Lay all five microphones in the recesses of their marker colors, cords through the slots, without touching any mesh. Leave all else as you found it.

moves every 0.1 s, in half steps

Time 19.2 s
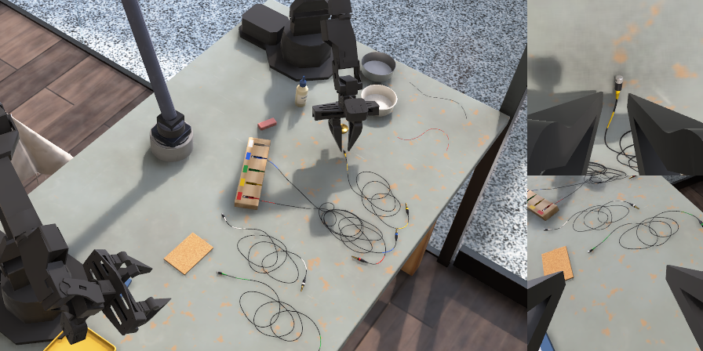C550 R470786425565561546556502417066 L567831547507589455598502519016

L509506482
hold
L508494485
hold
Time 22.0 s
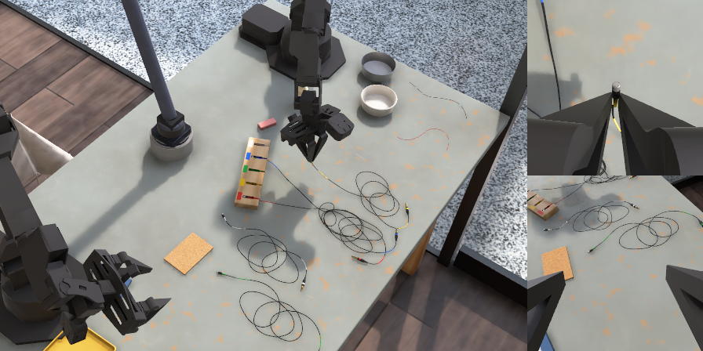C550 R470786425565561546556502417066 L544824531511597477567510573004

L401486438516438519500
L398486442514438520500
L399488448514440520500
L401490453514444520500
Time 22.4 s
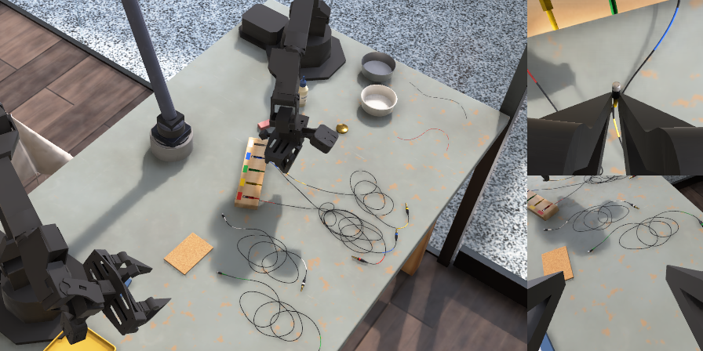C550 R470786425565561546556502417066 L529824524506599491535506593004

L409492461510456517500
L418492470506468513500
L433490478500482509500
L447490485498492505500
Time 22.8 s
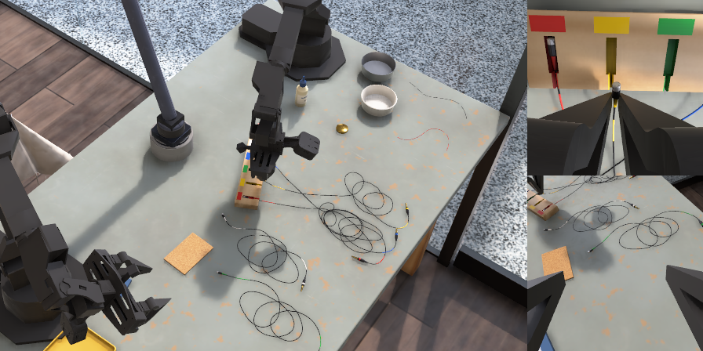C550 R470786425565561546556502417066 L517826520501600499514501599004

hold
hold
L488482488
hold
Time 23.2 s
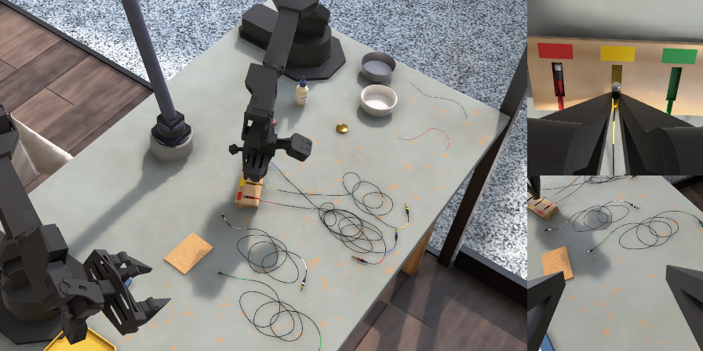C550 R470786425565561546556502417066 L514826520500600500513500599004

L490484489
L491492495
L490500498497500499500
L490504502
L491508504499500498500
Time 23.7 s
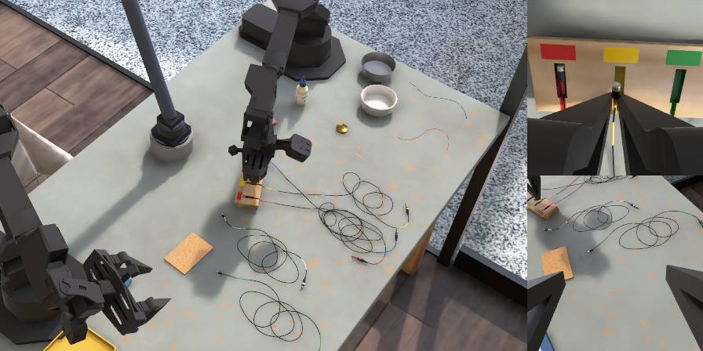C550 R470786425565561546556502417066 L514827519500600499512501599004

L490504502
L493500499
hold
hold
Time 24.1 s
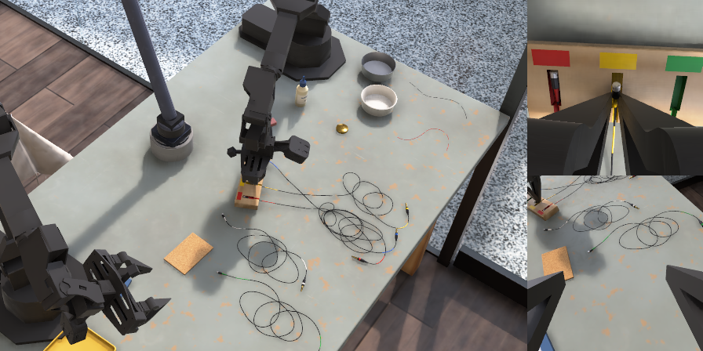C550 R470786425565561546556502417066 L513829520501600499512501599004

hold
L495492498498500501510
L495492498498500501509
hold
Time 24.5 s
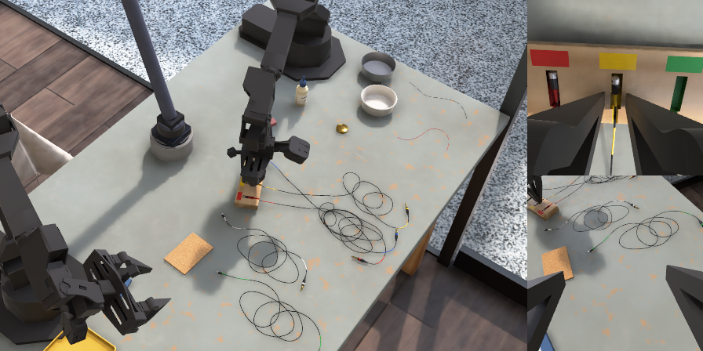C550 R470786425565561546556502417066 L513829520501600500512500599013

hold
hold
hold
R503506512490488502474 L503454492494502501500
R503524525479474507500 L514418491488504499500
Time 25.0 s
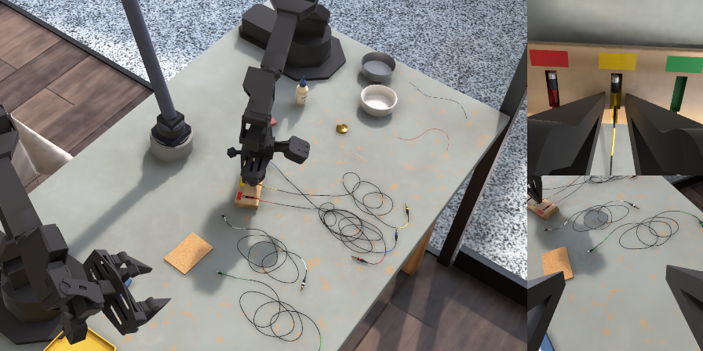C550 R470786425564562546557502418064 L513829520501600500512500599013

R503542540465456514500 L532384498485510492500
R501554550455444517500 L552360507483516486540
R500556548449436517500 L570358518483522482540
R499554545445432515500 L586370528485522478540
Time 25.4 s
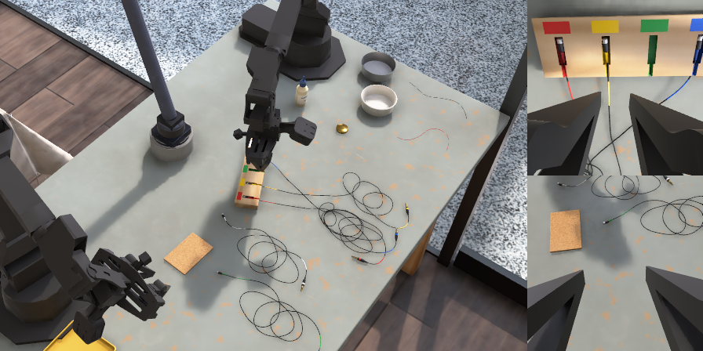C550 R469794433545577546577493436040 L519815522507600496521503598023

R500548538443432511500 L603388536485524476540
R504542531443430505500 L614406542485524476534
R510536526443430500500 L623428546484524474500
R514532525444428497500 L630448548484522474500
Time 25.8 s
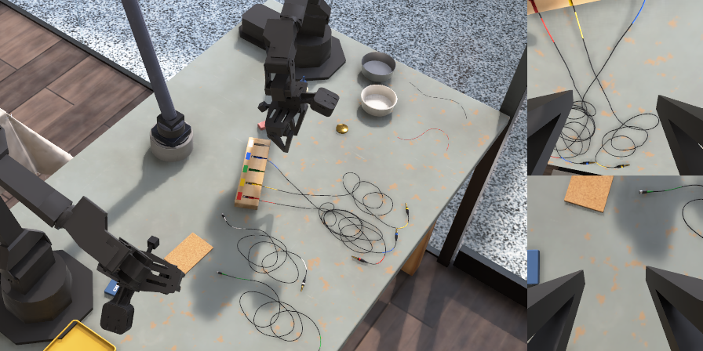C550 R469803439524591534595484473040 L535802528519597489535504593059

R517528523446428497500 L631464549484524474500
R521524526448426493500 L631476549485524476500
R528520527449426490500 L628484548485524476500
R533516529450426488500 L620492545485522478500
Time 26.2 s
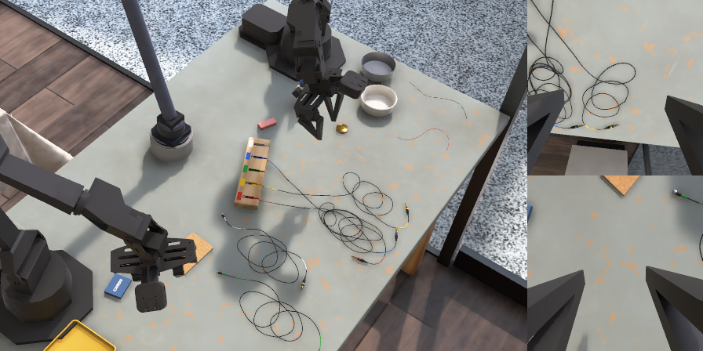C550 R471808443516598514597481518040 L555801536530593480549503587066

R540512534451424485500 L603496541488518479500
R544510542452424483500 L584498534490514483500
R548508551456422481500 L562496524490510489500
R549508559457422478500 L545494517492506493500
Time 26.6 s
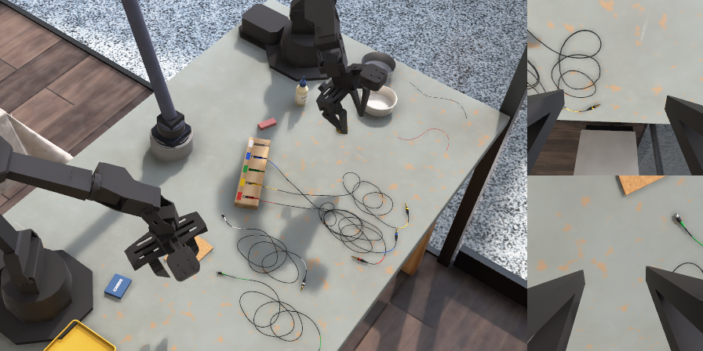C550 R477810449522598496579485559040 L569803542536590474556501583066

R547510564459424479500 L528490509
R547512568464430479500
R540516567470438483500
R533520562475448485500
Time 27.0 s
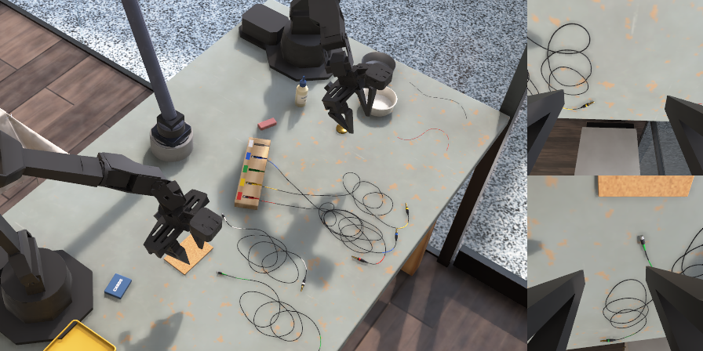C550 R484813460535593488549493587040 L572804543537589473557502582066

R525520548482462491500
R517518536488474492500
R510512522
R506504513497492497500
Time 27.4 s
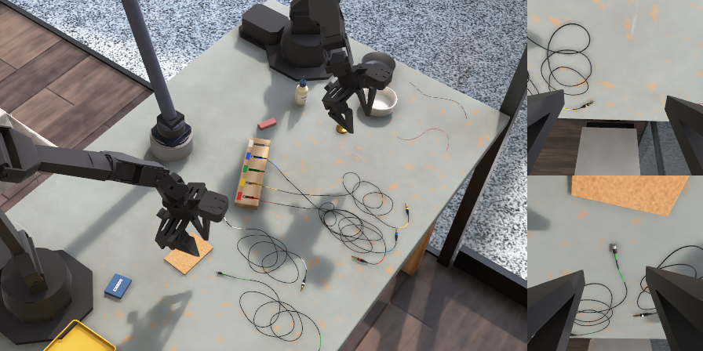C550 R487816466540590487533499595040 L572804543537589473557501582066

hold
R503498503
R505500502501498497480
R519514493
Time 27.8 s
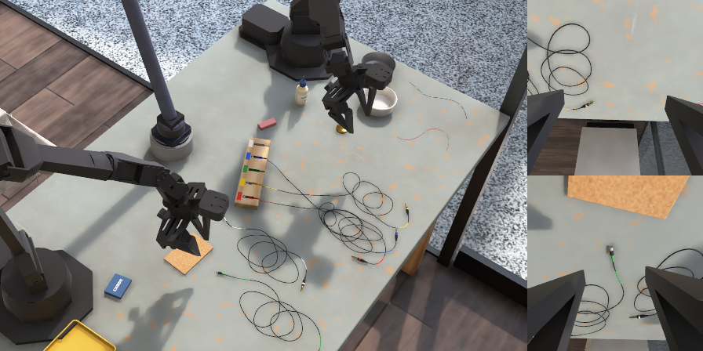C550 R487817467541590487531500595035 L572804543537589473557501582066

R533530485500498496500
R546540476499498494500
R553540477498498492500
R545532483
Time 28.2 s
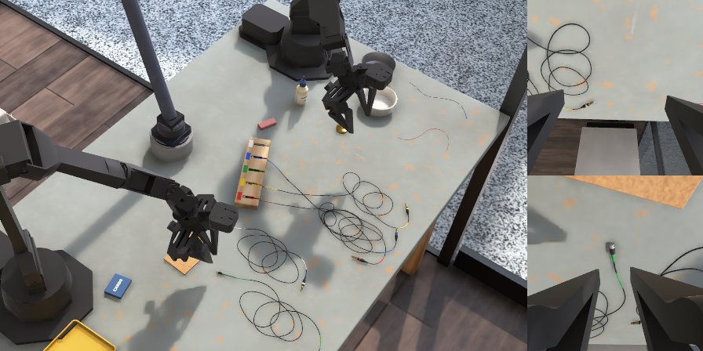C550 R493824463543590487530500595020 L572804543537589473557501582066

R538522491499498494500
hold
R522496501
hold
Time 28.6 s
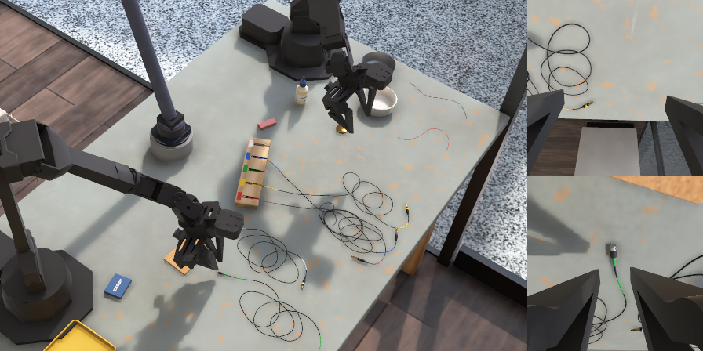C550 R495827463543589487529500596020 L572804543537589473557501582066

hold
R521500497502502495496
R526512494500502496500
R528522494
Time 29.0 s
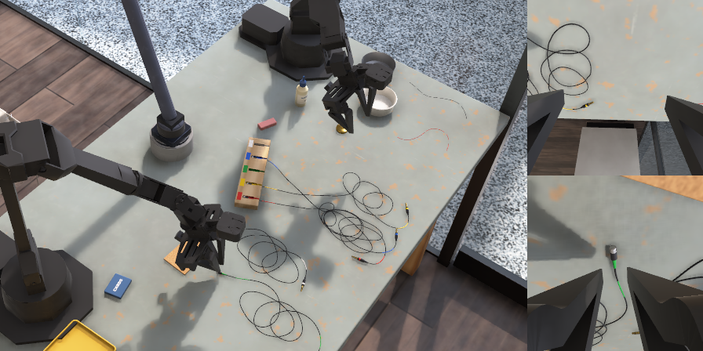C550 R496829462543589486529501596016 L572804543537589473557501582066

R526524494
R523516498500500496500
R522508499
R518500501
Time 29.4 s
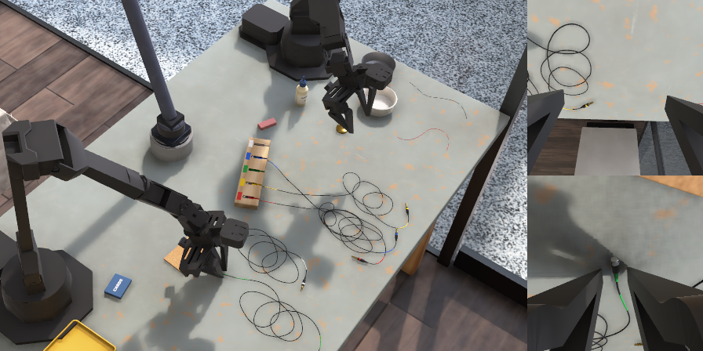C550 R498833461543589486529501596016 L572804543537589473557501582066

hold
hold
R516494501502500495497
R516492501
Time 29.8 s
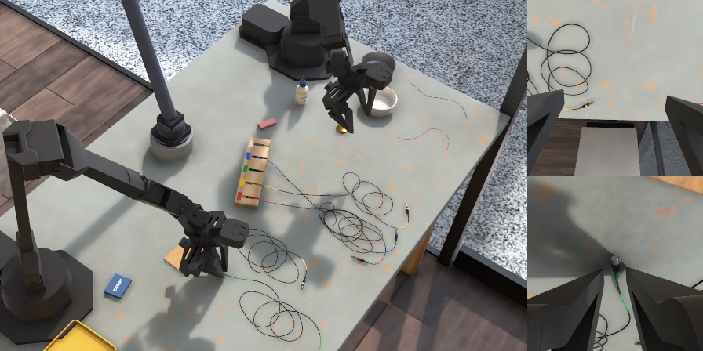C550 R498833461543589485530501596014 L572804543537589473557501582066

R516492501503500497497
R514492502
R514492502503500497497
hold
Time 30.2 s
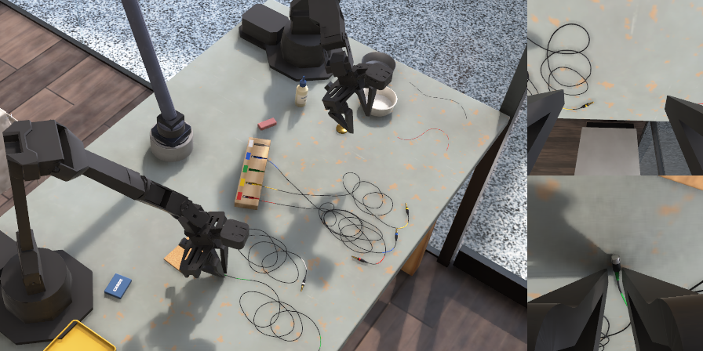C550 R498833461543589485530501595009 L572804543537589473557501582066

R516492506502498495497
hold
R514492507502498495497
hold
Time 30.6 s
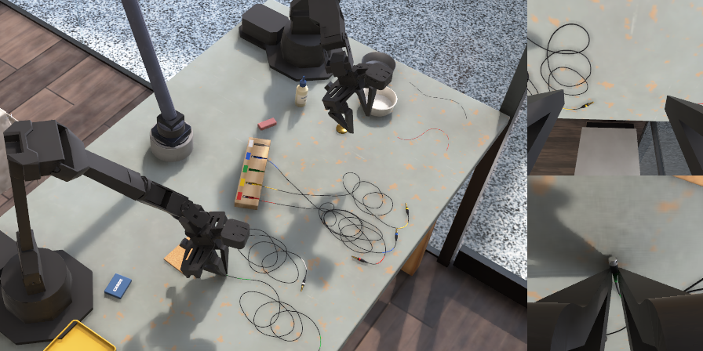C550 R499833461544589486529501596004 L572804543537589473557501582066

R511488506
R522468514503498497506
R539444528504498498500
R565436549504494505500
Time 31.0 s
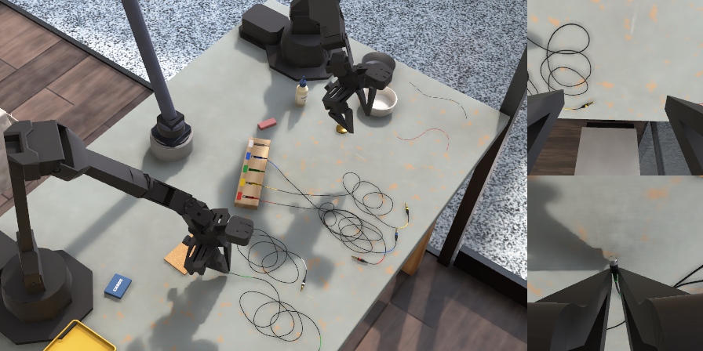C550 R501831462542589486528502596004 L572804543537589473557501582066

R583438574506494513500
R584454600507492521500
R574466620509492524500
R561472635509490524500
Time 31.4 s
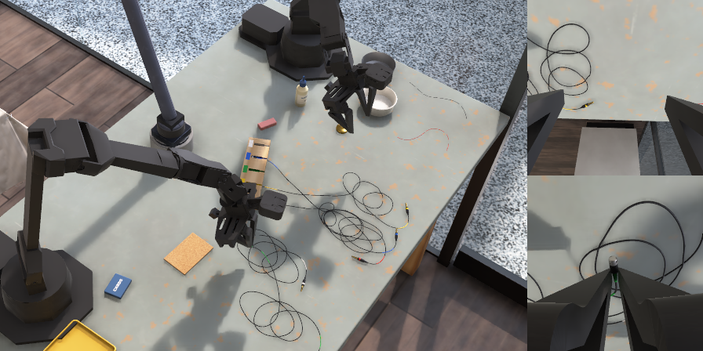C550 R513825476532594490524502597004 L572804543537589473557501582066

R550476645509490524500
R542478648509490524500
R534480650509490524500
R529482648509488524500
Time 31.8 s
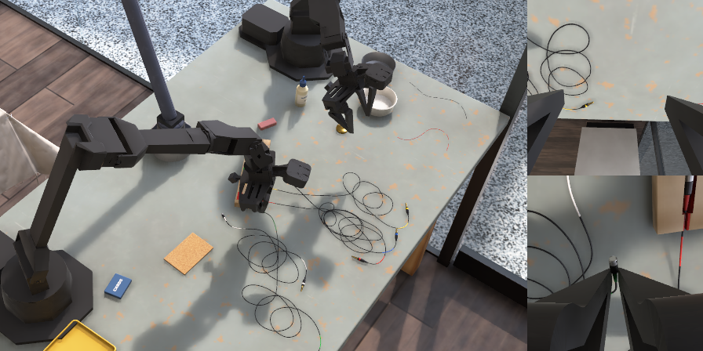C550 R518824498517598494519502598004 L572804543537589473557501582066

R524484647508488523500
R516484645510490522500
R507486638509492520500
R493488618508494516500
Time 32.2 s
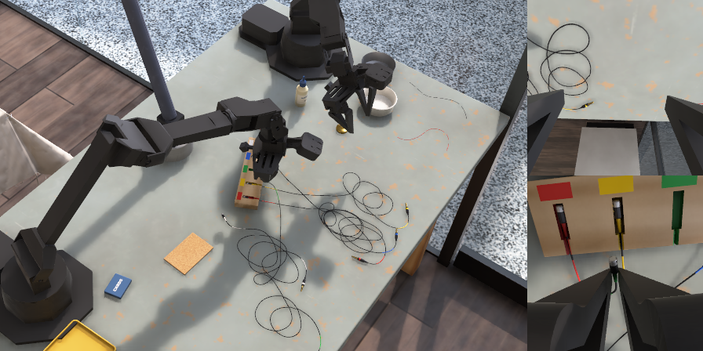C550 R520825519503600498514501599004 L572804543537589473557501582066

R483488596507494510500
R480478567
R481468544507498497500
R489466525
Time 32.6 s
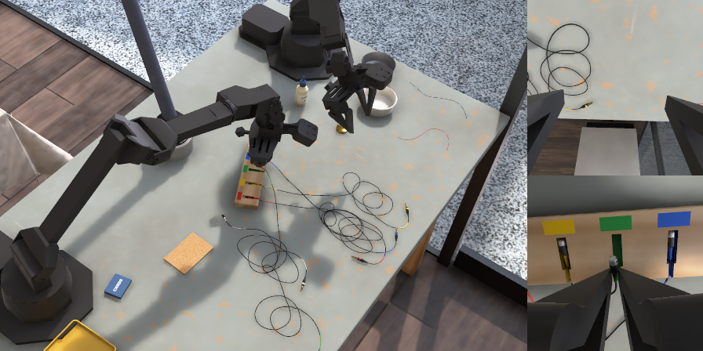C550 R516826529498600499511501599004 L572804543537589473557501582066

R498466514506502493500
hold
hold
R502466510507496492500
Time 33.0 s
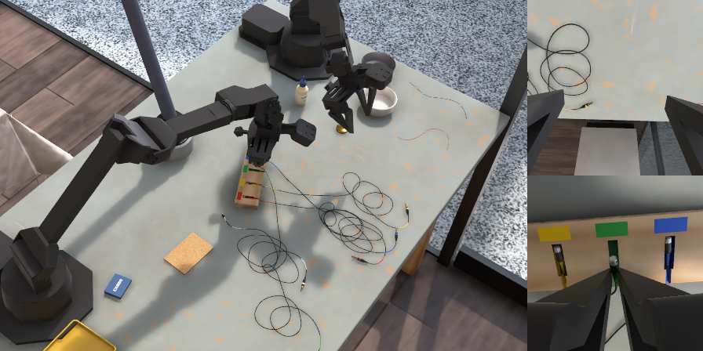C550 R516826530498600499512501599004 L572804543537589473557501582066

R503472512507492492500
R501476513
R501476513507492492500
R501474511507494492500
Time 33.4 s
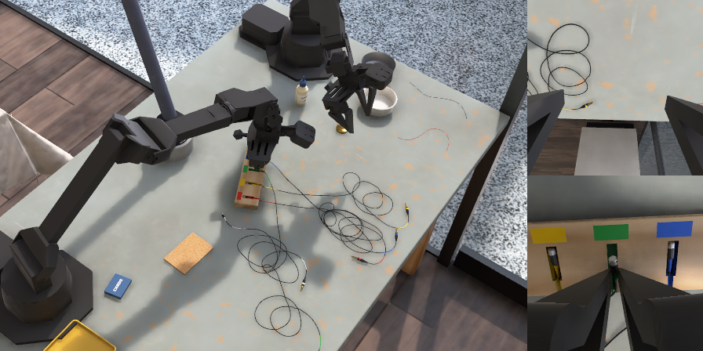C550 R516829530498600500509500600004 L572804543537589473557501582066

R501470511
R502464510
hold
hold
hold
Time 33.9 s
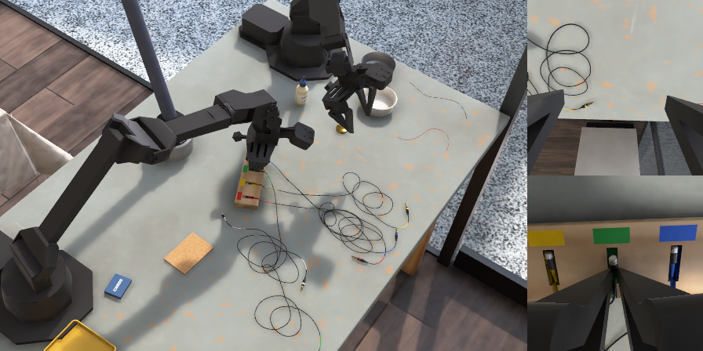C550 R515830530499600501508499600004 L572804544537589473557501582066

R500476509505498496500
R498488505502498499500
R498490505
R498490505
hold
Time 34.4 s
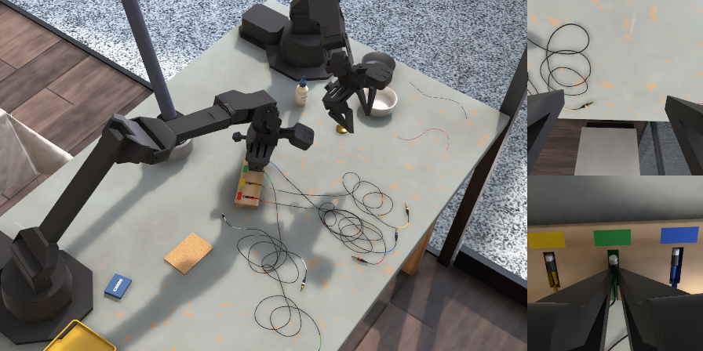C550 R515830530498600500508500600004 L572804544537589473557501582066

hold
hold
R499488507501498497510
R499488507501498497509
hold
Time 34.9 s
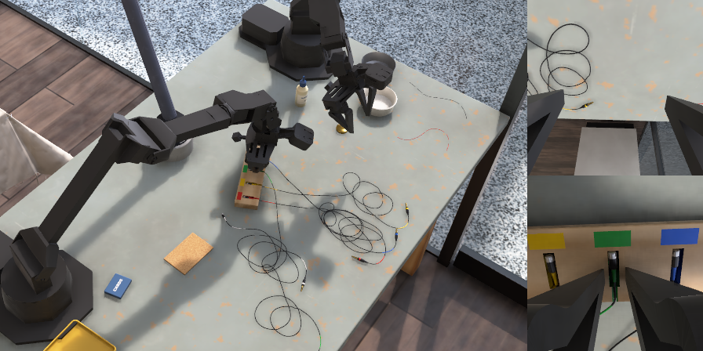C550 R515830530498600500508500600013 L572804544537589473557501582066

hold
hold
hold
R498456496502506495500
R493428485501514488500
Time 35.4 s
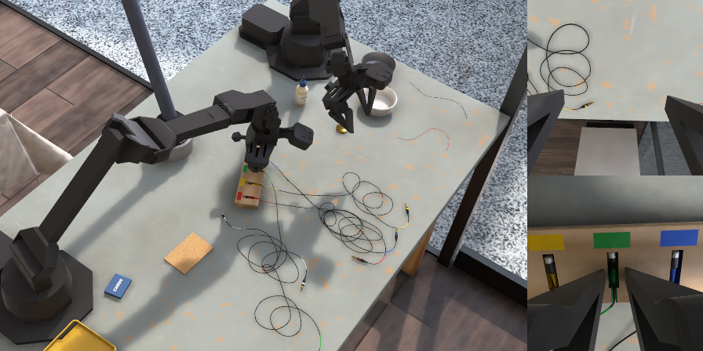C550 R515830530498600500508500600014 L572804544537589473557501582066

R479418459500538480500
R469420437496558473507
R456442419494572468500
R447466410490576469500
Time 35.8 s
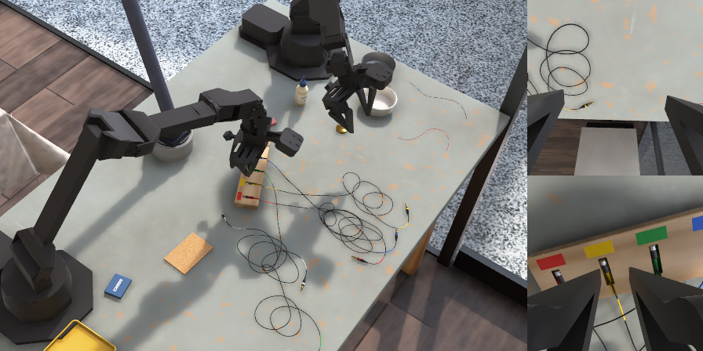C550 R510824520506600495537503593020 L572804544537589473557501582066

R446480408490576469500
R449486414491570471500
R457490425493560475500
R466494441494550478500
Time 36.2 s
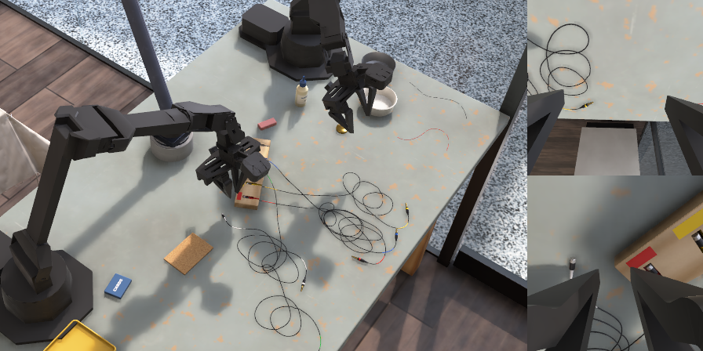C550 R501826505514597482573502569020 L572804544537589473557501582066

R477494460496534482500
R486492474499520487500
R492486488
R499480498503502492500
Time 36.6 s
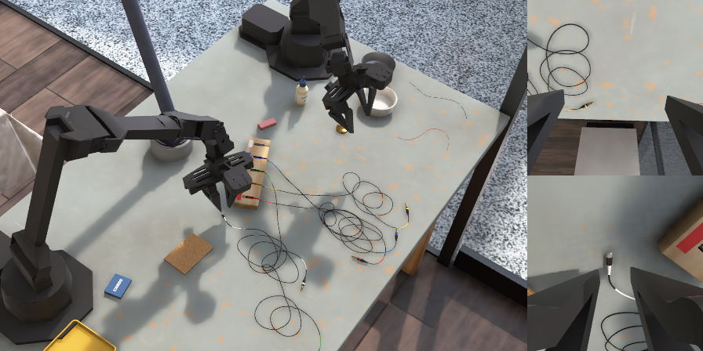C550 R497829499516596477583500556020 L572804544537589473557501582066

hold
hold
R507494497502506495496
R508510488501512497500
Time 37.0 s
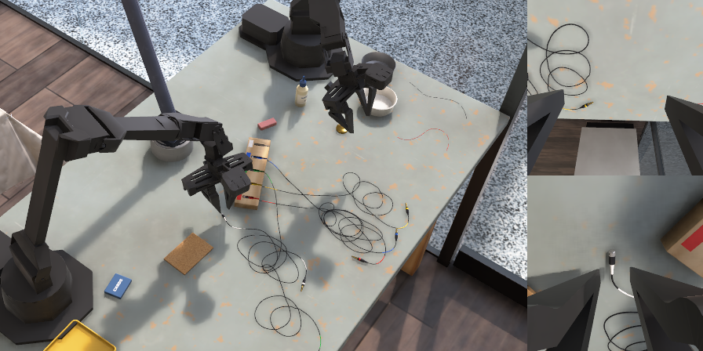C550 R497829499516596476583499555017 L572804544537589473557501582066

R508520485499516498500
R509528482500516500500
R508522488
R507514492
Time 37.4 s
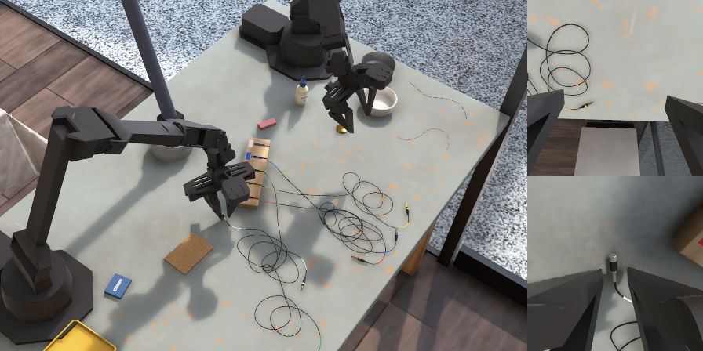C550 R498833497514596475587500550016 L572804544537589473557501582066

hold
hold
R505498496501502497497
R505496496
R505496496501502497497
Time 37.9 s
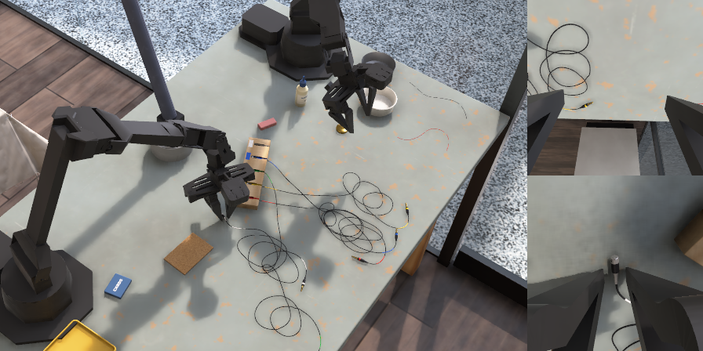C550 R497834496514596475587500549014 L572804544537589473557501582066

R507496497501502497497
hold
R508496498501502497497
hold
